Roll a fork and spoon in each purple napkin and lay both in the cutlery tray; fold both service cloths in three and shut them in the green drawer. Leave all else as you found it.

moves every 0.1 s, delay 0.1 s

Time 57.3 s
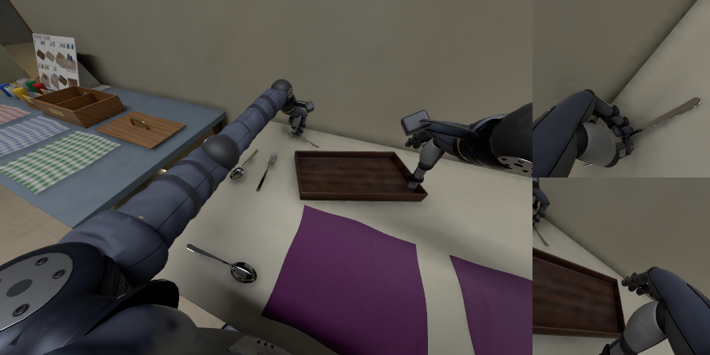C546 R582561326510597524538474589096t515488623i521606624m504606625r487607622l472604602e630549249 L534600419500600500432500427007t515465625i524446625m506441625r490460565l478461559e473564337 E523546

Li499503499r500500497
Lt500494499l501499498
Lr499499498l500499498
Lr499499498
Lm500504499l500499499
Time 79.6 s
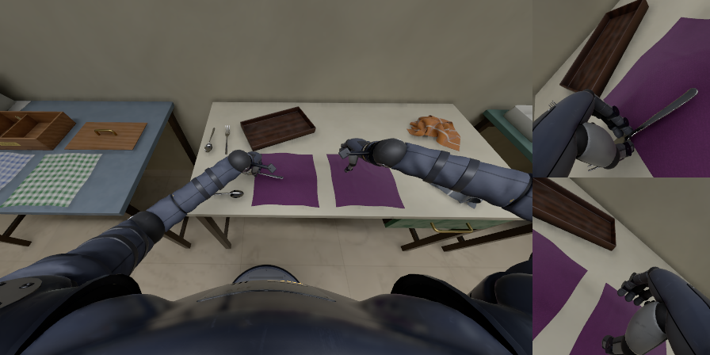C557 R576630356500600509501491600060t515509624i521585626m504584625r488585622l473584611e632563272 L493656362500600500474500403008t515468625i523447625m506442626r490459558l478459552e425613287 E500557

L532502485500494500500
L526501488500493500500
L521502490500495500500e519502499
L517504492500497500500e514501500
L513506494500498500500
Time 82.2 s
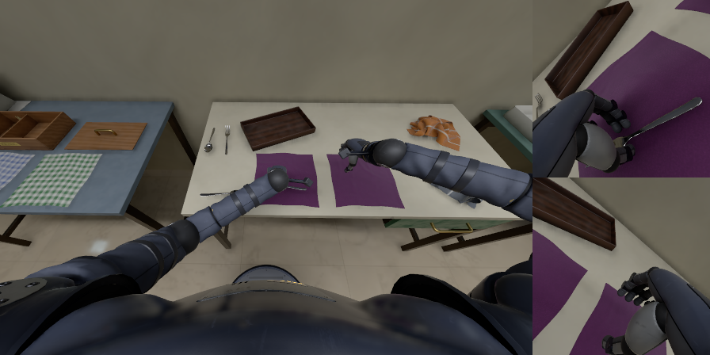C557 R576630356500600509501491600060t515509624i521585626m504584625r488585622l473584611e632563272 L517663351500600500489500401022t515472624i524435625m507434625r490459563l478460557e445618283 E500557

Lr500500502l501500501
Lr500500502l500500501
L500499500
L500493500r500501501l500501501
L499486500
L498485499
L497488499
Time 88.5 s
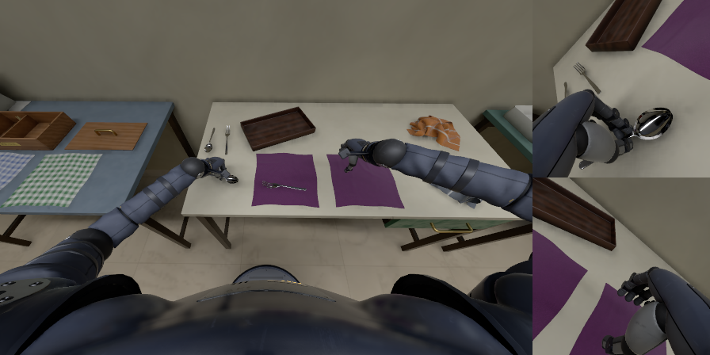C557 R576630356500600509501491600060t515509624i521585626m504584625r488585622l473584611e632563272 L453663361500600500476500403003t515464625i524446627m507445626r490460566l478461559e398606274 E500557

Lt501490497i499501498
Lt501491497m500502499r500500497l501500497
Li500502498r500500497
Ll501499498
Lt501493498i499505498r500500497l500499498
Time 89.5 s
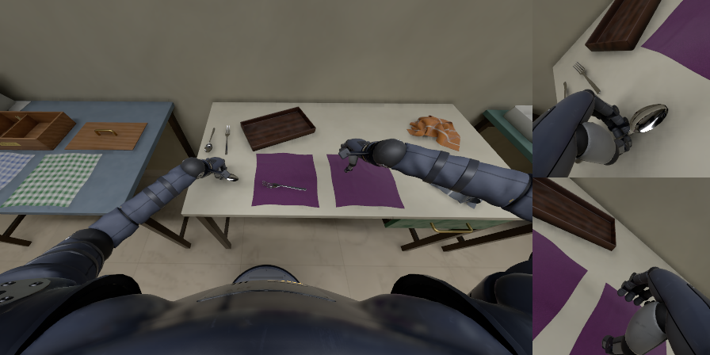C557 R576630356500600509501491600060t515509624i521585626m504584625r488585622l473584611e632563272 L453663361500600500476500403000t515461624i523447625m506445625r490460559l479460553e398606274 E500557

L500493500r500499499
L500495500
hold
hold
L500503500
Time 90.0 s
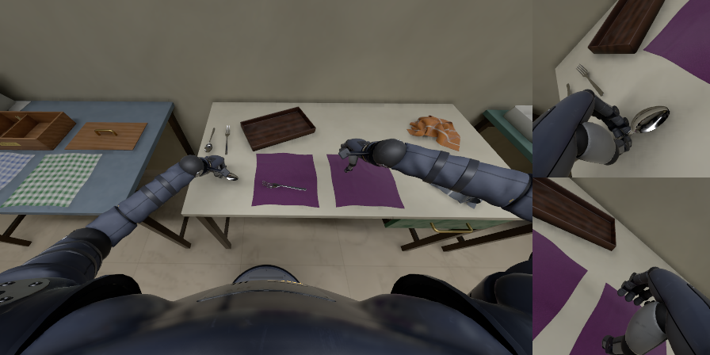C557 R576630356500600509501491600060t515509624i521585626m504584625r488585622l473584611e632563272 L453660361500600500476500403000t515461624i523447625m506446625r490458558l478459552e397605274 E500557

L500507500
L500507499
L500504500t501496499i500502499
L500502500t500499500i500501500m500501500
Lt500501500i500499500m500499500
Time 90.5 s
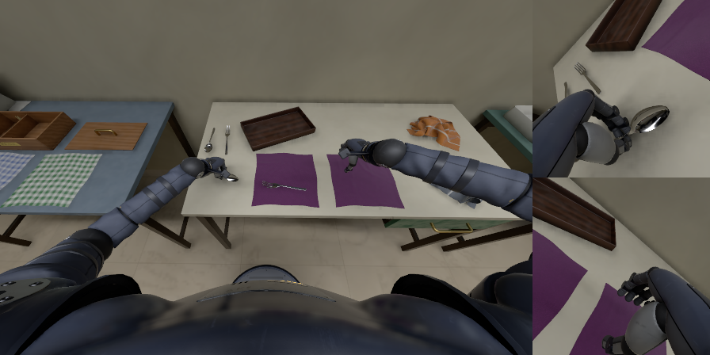C557 R576630356500600509501491600060t515509624i521585626m504584625r488585622l473584611e632563272 L453663361500600500476500403000t515461624i524447625m506445625r490458558l478459552e398606274 E500557

Lt500502500i500498500m500498500
Lt500503500i500496500m500496500
Lt500504500i500496500m500495500
Lt500512500i500486500m500488500r500500502l500502502
Lt500520500i500481500m500482500l501502503
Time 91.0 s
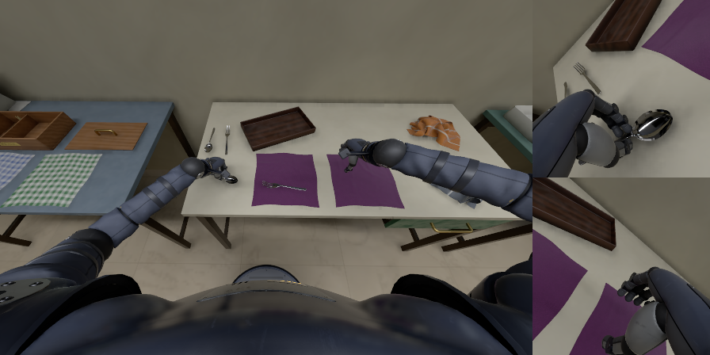C557 R576630356500600509501491600060t515509624i521585626m504584625r488585622l473584611e632563272 L453663361500600500476500403009t515465624i524442625m507440625r490458558l478459552e398606274 E500557

Lt500521500i499481500m500480500r500501506l501502503
Li500486500l501501503
Li500492500m500493500r500501505l500500502
Lr500500502l500500502
Lr500500502
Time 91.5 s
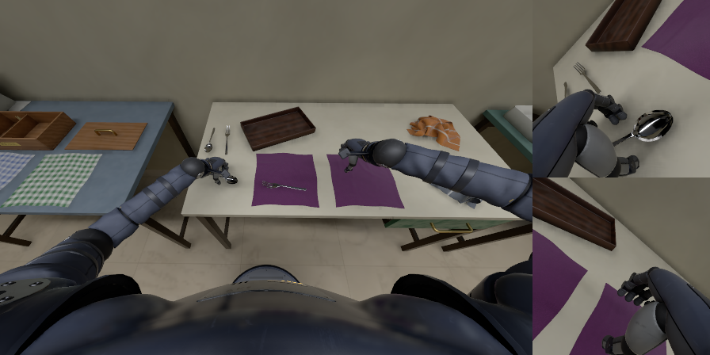C557 R576630356500600509501491600060t515509624i521585626m504584625r488585622l473584611e632563272 L453663361500600500476500403054t514488624i524418626m507418625r490460565l479461557e398606274 E500557

Ll500500502
L500499500
L501494500
L501489499
L502486499
L502486499e496494505
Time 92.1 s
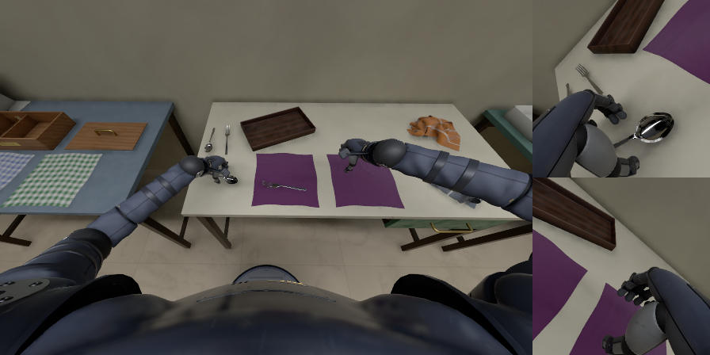C557 R576630356500600509501491600060t515509624i521585626m504584625r488585622l473584611e632563272 L453660361500600500476500403056t514489624i524418626m507418625r490460566l479461559e397606274 E500557

L504489499
L505494499
L508497498
L510498497
L512498497
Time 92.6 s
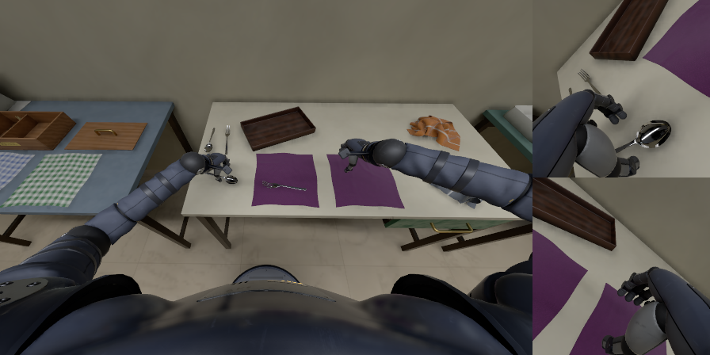C557 R576630356500600509501491600060t515509624i521585626m504584625r488585622l473584611e632563272 L456655360500600500476500403056t514489624i524418626m507418625r490460566l479461559e397604276 E500557

L513499497
L509499498
hold
hold
hold
L500504497500503500500
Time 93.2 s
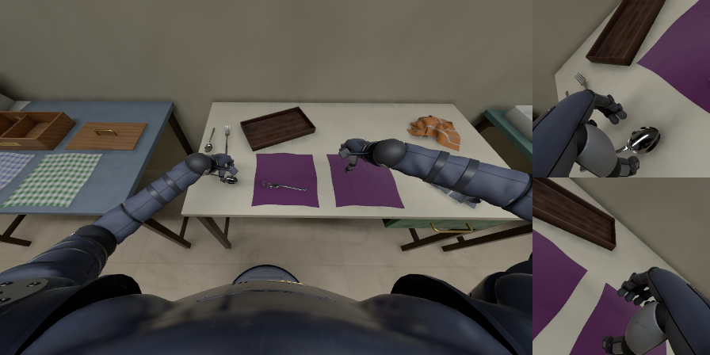C557 R576630356500600509501491600060t515509624i521585626m504584625r488585622l473584611e632563272 L460655359500600500476500403056t515489624i524418626m507418625r490460566l479461559e399606276 E500557

L502507495500505500500
L502508496500506500500
L501508497500505500500
L500508498500503500500
L500508499
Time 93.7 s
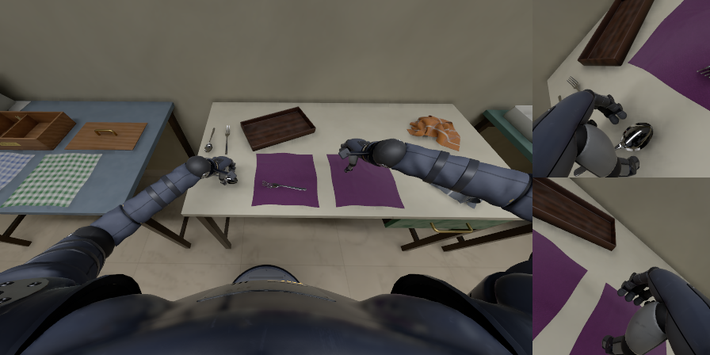C557 R576630356500600509501491600060t515509624i521585626m504584625r488585622l473584611e632563272 L461658358500600500469500405056t515489624i524418626m507418625r490460566l479461559e398606275 E500557

L500508500
L500508500
L500508500
L500507500
L500504500
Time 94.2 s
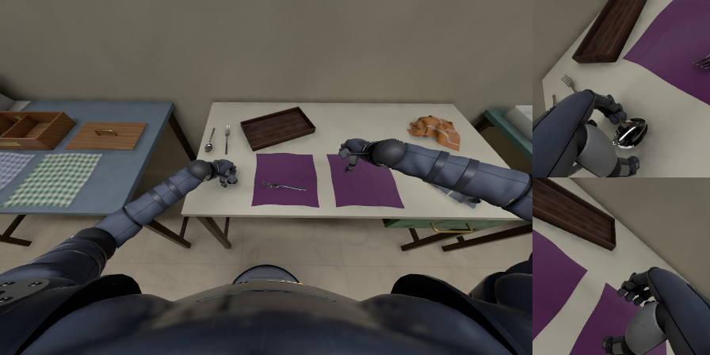C557 R576630356500600509501491600060t515509624i521585626m504584625r488585622l473584611e632563272 L461663357500600500468500405056t515489624i524418626m507418625r490460566l479461559e399607275 E500557

hold
hold
Lt500495500i500504500m500504500
Li500505500m500505500
Lt500495500i500505500m500505500
Lt500496500i500505500m500505500
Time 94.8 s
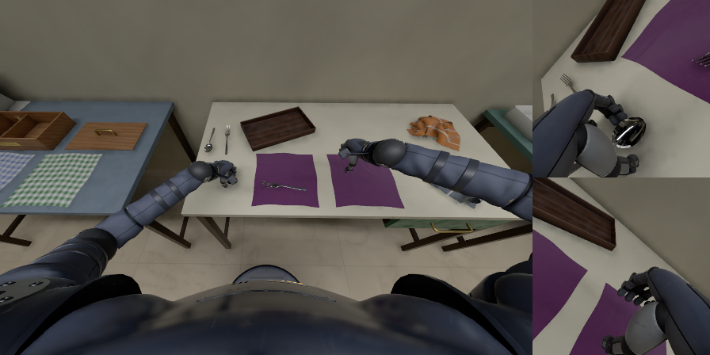C557 R576630356500600509501491600060t515509624i521585626m504584625r488585622l473584611e632563272 L461664357500600500468500405049t515485624i524421626m507421625r490460566l479461559e399607275 E500557

Lt500496500i500505500m500505500
Li500506500m500505500
Lt500496500i500506500m500505500
Li500506500m500505500
Lt500496500i500506500m500505500
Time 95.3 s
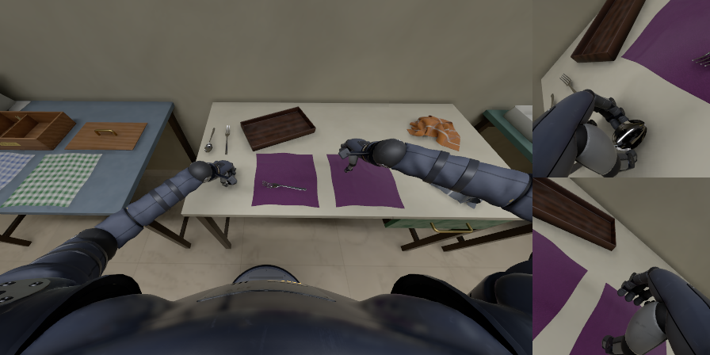C557 R576630356500600509501491600060t515509624i521585626m504584625r488585622l473584611e632563272 L461664357500600500468500405036t515480624i524429626m507429625r490460566l479461559e399607275 E500557

Lt500496500i500506500m500505500
Lt500496500i500506500m500505500
Lt500496500i500506500m500505500
Lt500496500i500507499m500505500
Lt500496500i500507499m500505500
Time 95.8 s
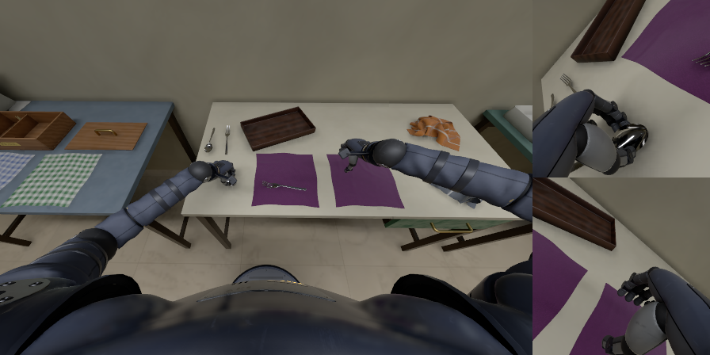C557 R576630356500600509501491600060t515509624i521585626m504584625r488585622l473584611e632563272 L461664357500600500468500405022t515474624i524438626m507437625r490460566l479461559e399607275 E500557

Lt500501500i500501500m500505500
Lm500505500
Lt500502500m500505500
Lm500506500
Lt500497500i500502500m500503500
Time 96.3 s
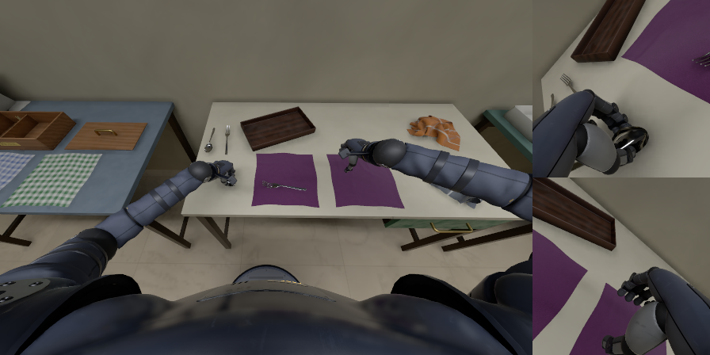C557 R576630356500600509501491600060t515509624i521585626m504584625r488585622l473584611e632563272 L461664357500600500468500405017t515475624i524441626m507444626r490460566l479461559e399607275 E500557

Lt501492499i499504499m500501499r500500499
Lt501492498m499501498r500500497l501499498
Lt500495499m499501499
Lr500500497l501500497
Lt500498500i500501500m500502500r500500497l500500498
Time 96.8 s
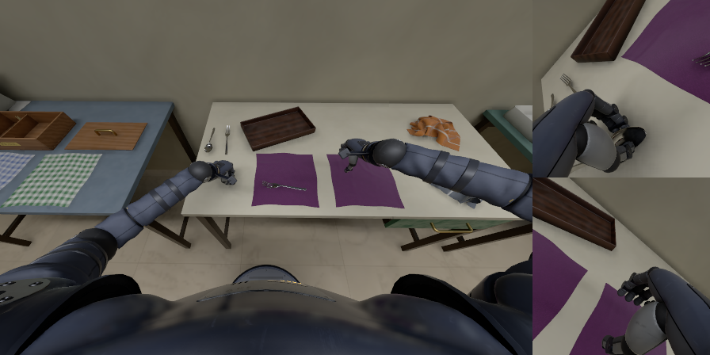C557 R576630356500600509501491600060t515509624i521585626m504584625r488585622l473584611e632563272 L461664357500600500468500405008t516469623i523445625m506447625r491460564l479461558e399607275 E500557

Lt500497500i500502500l500500498
Lm500502499r499499498
Lt500497499i500502499m500502499l500499499
Lt500496499i500502499m500503499r500499498l500499499
L500497500l500499499
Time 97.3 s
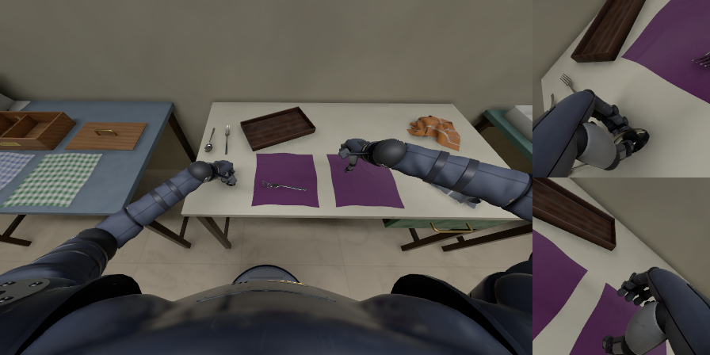C557 R576630356500600509501491600060t515509624i521585626m504584625r488585622l473584611e632563272 L461664357500600500468500405004t516467624i523447625m506448625r490459561l479460555e399607275 E500557

L501494500t500496499i500502500m500503499
L501493500r500499499l500500499
L501493500t500496499i500502500r499499499l500500499
L500493500r499499499
L500494500i499502499m500502499r500500499
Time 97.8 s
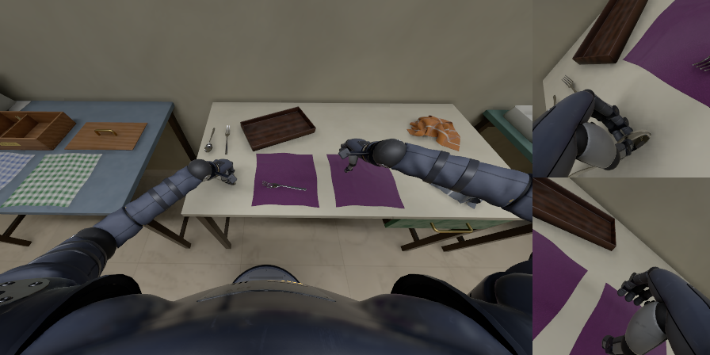C557 R576630356500600509501491600060t515509624i521585626m504584625r488585622l473584611e632563272 L461661357500600500467500405001t516465623i523448625m506450625r490458559l478459553e399607275 E500557

L500496500t500496499i499503499l500500499
hold
hold
Lm500503499
L501499499t500495499
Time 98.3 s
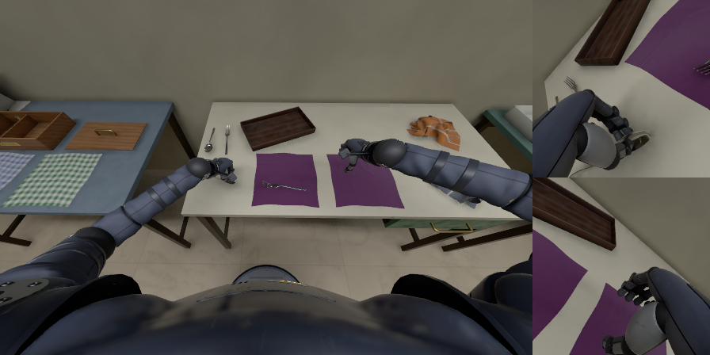C557 R576630356500600509501491600060t515509624i521585626m504584625r488585622l473584611e632563272 L461659357500600500468500405001t516465623i523449625m506450624r490458558l478459552e399606275 E500557

L503497499500498500500
L506494499500497500500
L507492500500496500500
L507492500500496500500
L507493499500496501500
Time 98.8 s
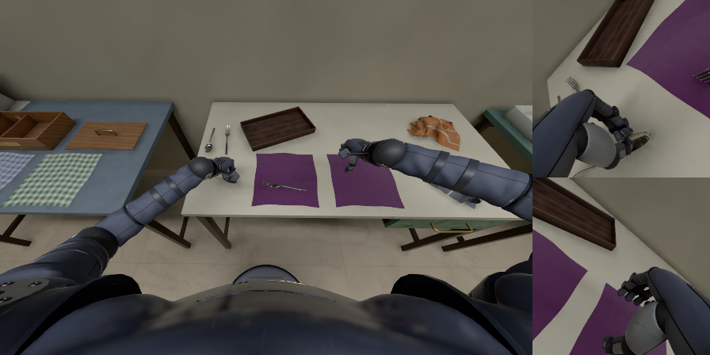C557 R576630356500600509501491600060t515509624i521585626m504584625r488585622l473584611e632563272 L463657357500600500472500404001t516465624i523449625m507450625r490458558l478459552e400607276 E500557

L507493499500496501500
L507492499500496500500
L507493500500497500500
L504496500500498500500
hold
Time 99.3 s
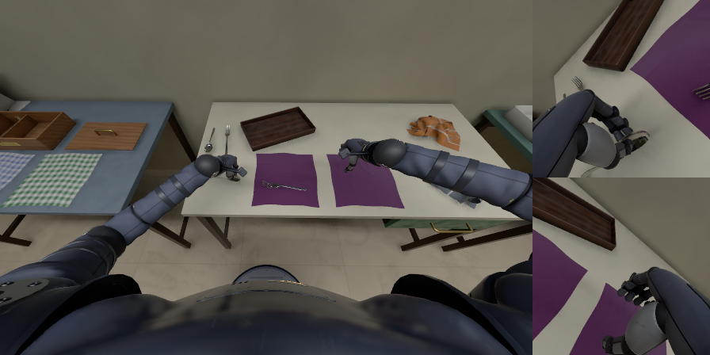C557 R576630356500600509501491600060t515509624i521585626m504584625r488585622l473584611e632563272 L467653357500600500479500402001t516465624i523449625m507450625r490458558l478459552e404609277 E500557

hold
L510496501498499503500
L521493503497497507500
L526492505498497508500t501494498i500503499m499503499
L527492504498497508500l501499500
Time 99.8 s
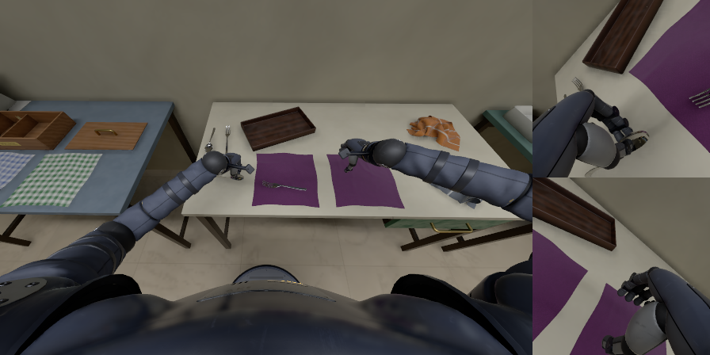C557 R576630356500600509501491600060t515509624i521585626m504584625r488585622l473584611e632563272 L472651358495600498482497402001t515465624i523449625m507450625r490458558l478459552e410610281 E500557

L527494503497497509500r500499499
L527496502497497508500t501494499e532497521
L528498501497497505500
L530499500497498502500
L533499500497499501500
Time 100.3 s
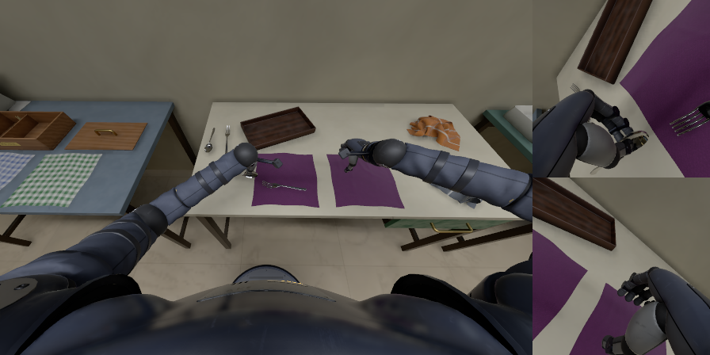C557 R576630356500600509501491600060t515509624i521585626m504584625r488585622l473584611e632563272 L486649359482598492488490401000t516465624i524449625m506450625r490457557l479458552e427610292 E500557

L534499500497499500500
L536500500497499500500
L536501500496499500500
L536500500496498500500
L535500500497498500500e531486512
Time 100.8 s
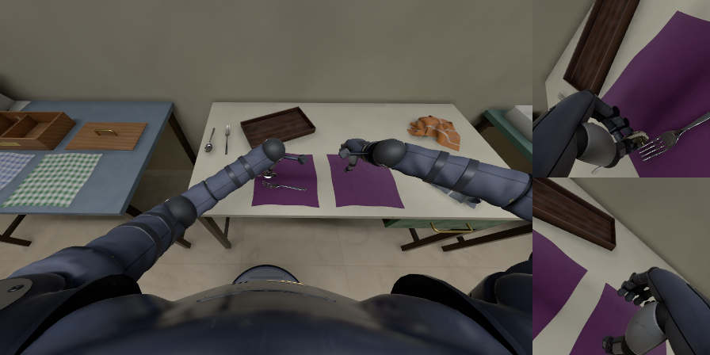C557 R576630356500600509501491600060t515509624i521585626m504584625r488585622l473584611e632563272 L506649358481597485490483402000t516465624i524449625m506450625r490457557l479458552e446608297 E500557

L533500500497499501500e525480517
L530501500496499500500t501492498i499504499m500505498l500500499e523478516
L526501499496499500500t501491497i499505499r499500499e522480513
L523500499497499500500e520482509
L519501499496499498500t501490497i498506498m499505498e516486507
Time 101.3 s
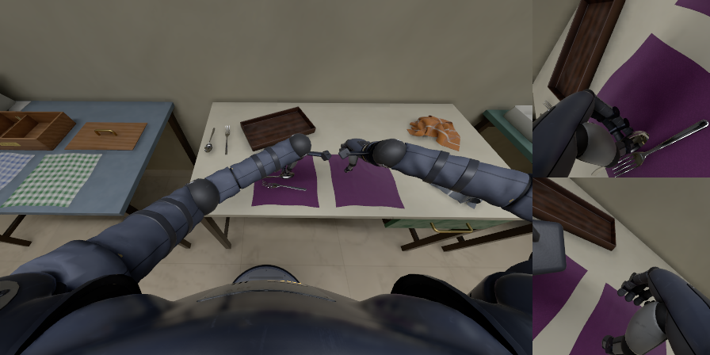C557 R576630356500600509501491600060t515509624i521585626m504584625r488585622l473584611e632563272 L523650358480595478494476403000t516464624i524449625m506451625r490457557l478458551e461598304 E500557

L516503498494500495500e511488506
L514506497494500495500e508490505
L513507497494500495500e508491504
L512509496494500494500e506493502
L511510495494500494500e505494502
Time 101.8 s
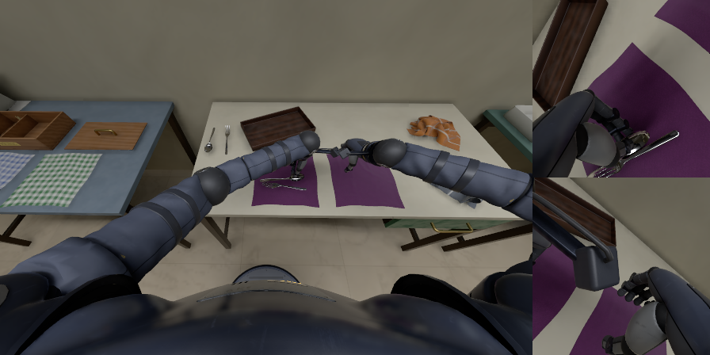C557 R576630356500600509501491600060t515509624i521585626m504584625r488585622l473584611e632563272 L533652356487594467492466406000t516465624i523449625m506452625r489457556l478458551e468591307 E500557

L508512494494500495500e504495502
L505512495494500495500e502497501
L503507497
Lt500492498i499505498m500502499
Lt499493498i499504498
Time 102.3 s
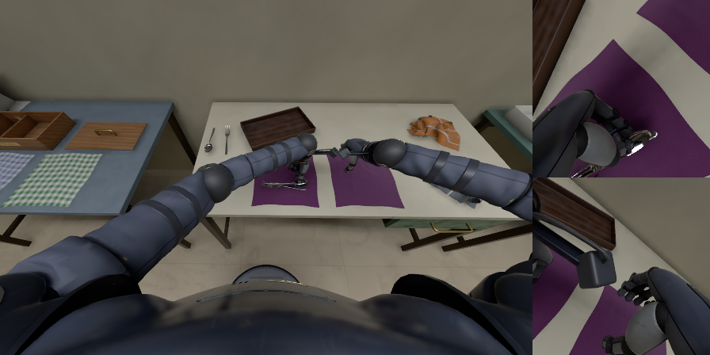C557 R576630356500600509501491600060t515509624i521585626m504584625r488585622l473584611e632563272 L537658353495591458489458410000t517464624i523449626m505452625r489457556l478458551e470589307 E500557

hold
Lr500500501l500500501
L499503498
L499506496e497500501
L500506495e497498502
L500504497t500495498i499503499m500501499e498498502
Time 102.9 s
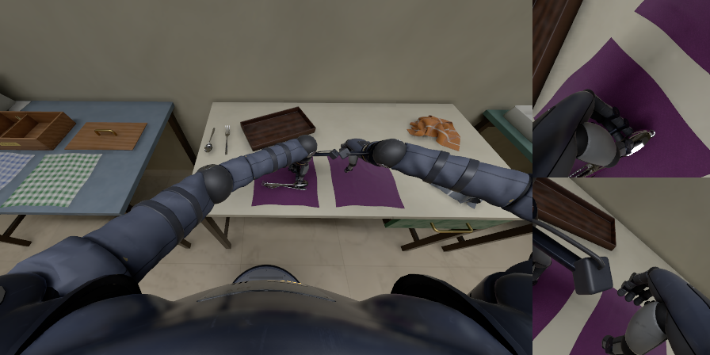C557 R576630356500600509501491600060t515509624i521585626m504584625r488585622l473584611e632563272 L537659352495591458489458410000t516465624i524449625m506452625r490457557l478458552e469589308 E500557

Lt500498500i500501500m500501500
Lt500501500i500499500m500499500
Lt500502500i500498500m500498500
Lt500503500i500496500m500497500
Lt500504500i500496500m500496500
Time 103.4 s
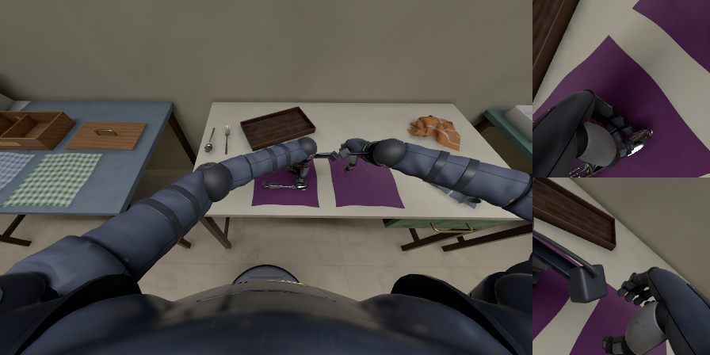C557 R576630356500600509501491600060t515509624i521585626m504584625r488585622l473584611e632563272 L537660352495591458489458410002t516466624i524448625m506450626r490457557l478458552e469588308 E500557

Lt500511500i500487500m500484500r500500502l500500501
Lt499507500i500488500m500485500r500502506l501502505
Lt499503500l501501504
Lr500500503
Lr500500502l500500502
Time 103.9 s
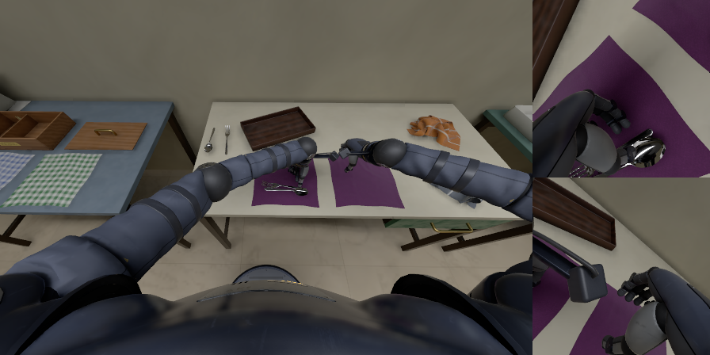C557 R576630356500600509501491600060t515509624i521585626m504584625r488585622l473584611e632563272 L537660352495591458489458410026t515475624i524434625m506434626r490459562l478460556e469588308 E500557

Lt500499500m501499500r500500502
hold
Lr500500501l500500501
Lr500501501
hold
Ll501501501
L500499500
L499493502e498494504
L499487503e496489508
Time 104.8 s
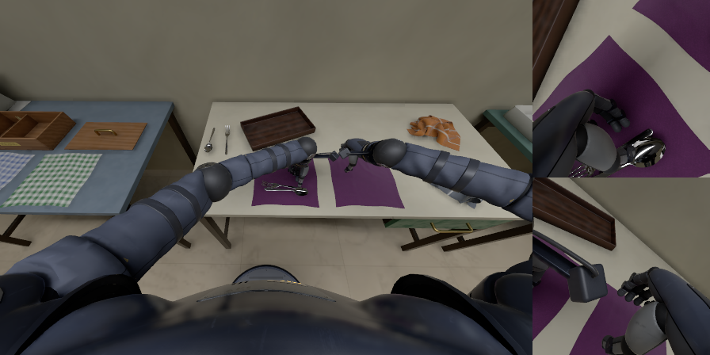C557 R576630356500600509501491600060t515509624i521585626m504584625r488585622l473584611e632563272 L537659352495591458489458410026t515474624i524433625m507432626r490460566l479461559e469588308 E500557

L498487503e495491507
L498489501t500504500i500496500m500496500
L496491500502500499500
L494494498505501499500
L490496496507501499500
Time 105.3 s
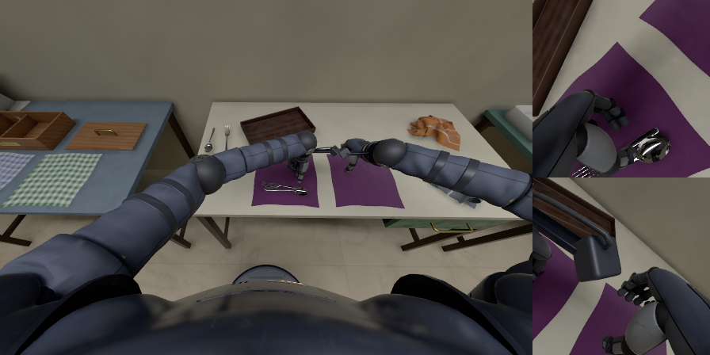C557 R576630356500600509500491600060t515509624i521585626m504584625r488585622l473584611e632563272 L535653353495592461489460409033t515477624i524430625m507429626r490460566l479461559e465585311 E500557

L487496494508501499500
L483497492508501499500
L479498489508501499500
L476498487508501499500
L473498486508501499500e463502498
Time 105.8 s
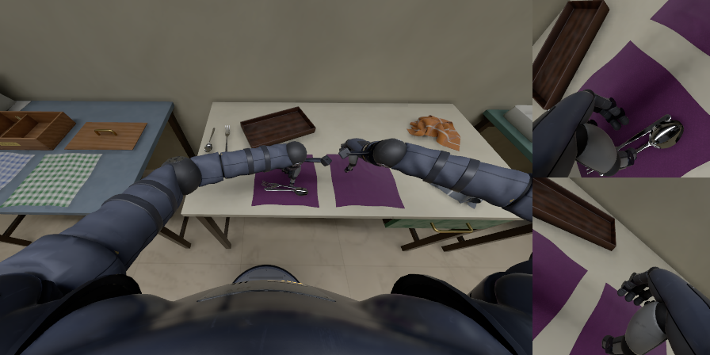C557 R576630356500600509501491600060t515509624i521585626m504584625r488585622l473584611e632563272 L527652349497597476486475404034t515478624i524429625m507429626r490460566l479461559e450588312 E500557

L469498485508501499500e460501497
L466499483508501499500e459503493
L463500481508501499500e457503489
L461499480508501499500e456501487
L459500478507501499500e456501484
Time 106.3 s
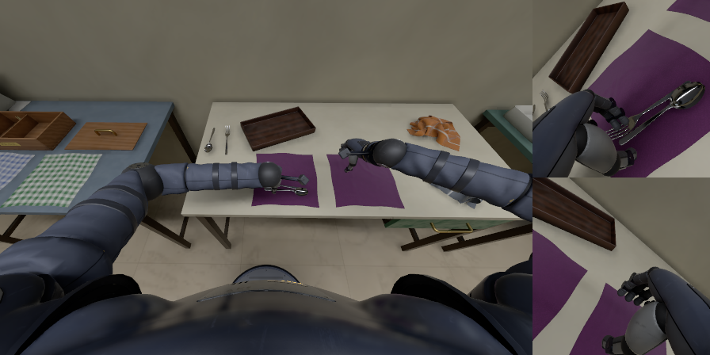C557 R576630356500600509501491600060t515509624i521585626m504584625r488585622l473584611e632563272 L508651340499600492484492402034t515478624i524429625m507429626r490460566l479461559e427590309 E500557

L461500478506501499500e458500482
L476500487504501499500
L493500496
hold
hold
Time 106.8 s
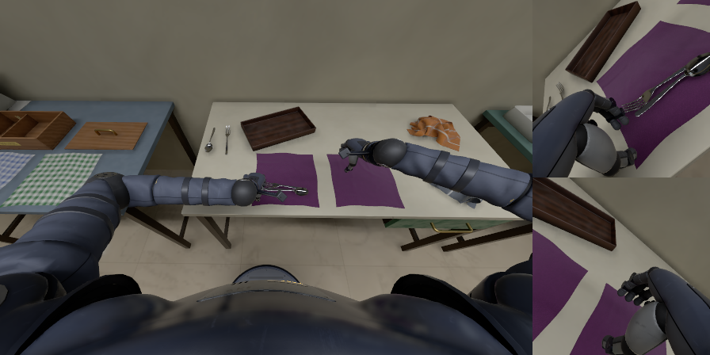C557 R576629356500600509501491600060t515509624i521585626m504584625r488585622l473584611e632563272 L495651334501600500482500402034t515478624i524429625m507429626r490460566l479461559e410590303 E500557

hold
hold
Rt500498500i500503500m500501500r500499500
Rt500491501i501510501m500507501r500484495l501494500
Rt500484500i502515500m501515501r501462478l504471494
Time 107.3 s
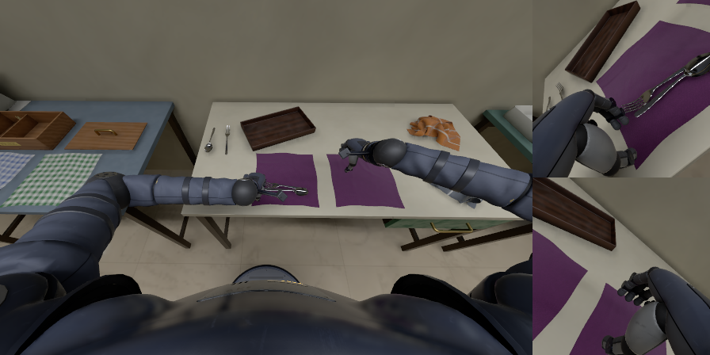C557 R576629356500600509501491600063t515508624i521587626m504585625r488584622l473583611e632563272 L495651334500600500482500402034t515478624i524429625m507429626r490460566l479461559e411590303 E500557

Rt500482499i502514499m502518500r502461459l506456471
Ri502510498m502514499r502475457l504467452
Rr501492472l501489461
Rl500500481
Ri500501500l500502494
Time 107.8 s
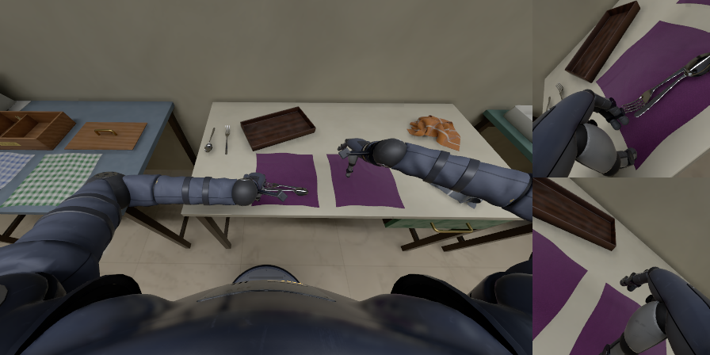C557 R576629356500600509501491600096t515489623i524605625m506606626r490540571l479538565e632563272 L495651334500600500482500402034t515478624i524429625m507429626r490460566l479461559e410590303 E500557

Rt500508501i500496501m500496500r500501495l500501495
Rt500516501i500488501m500489500
Ri500489500m500489500
Rt500511500i500493499m500489500
Rt500513500i500492499m500488500
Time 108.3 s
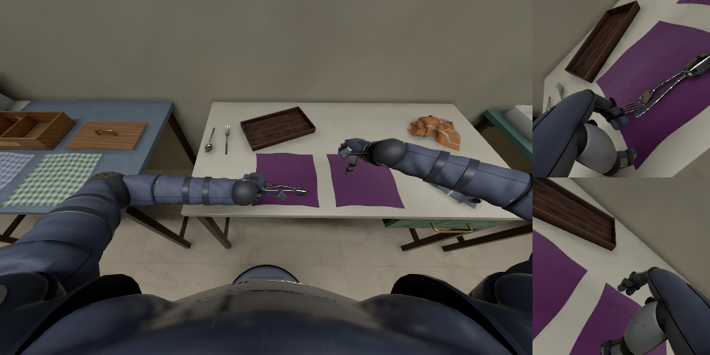C557 R576630356500600509501491600075t515503624i524592626m506595625r490540566l478539559e632563272 L495651334500600500482500402034t515478624i524429625m507429626r490460566l479461559e410590303 E500557

Rt500515500i500489500m500488500
Rt500513500i500489500m500488500
Rt500509500i500488500m500488500
Rt500502500i500490500m500493500
Rt500502500i500495500m500494500
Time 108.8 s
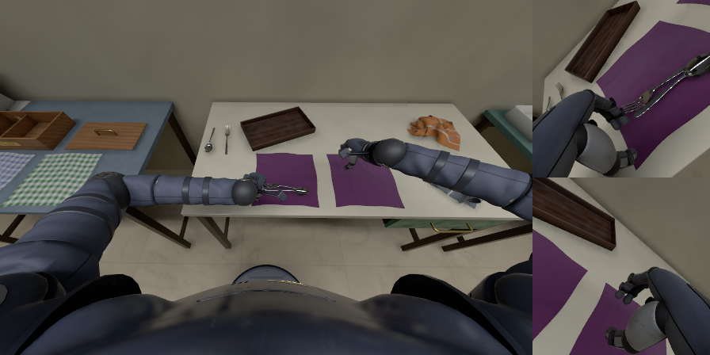C557 R576630356500600509501491600040t515521624i524576626m506576626r490540566l478539559e632563272 L495651334500600500482500402034t515478624i524429625m507429626r490460566l479461559e410590303 E500557

Rm500498499
Rt501512498i500495499m500493498r500500498l501500499
Rt500503499i500497499m500498499r501500500l501500500
R499501499499498500500t500498500i500499500m500500501r500500501
R497502498499497500500r500500501l500500501
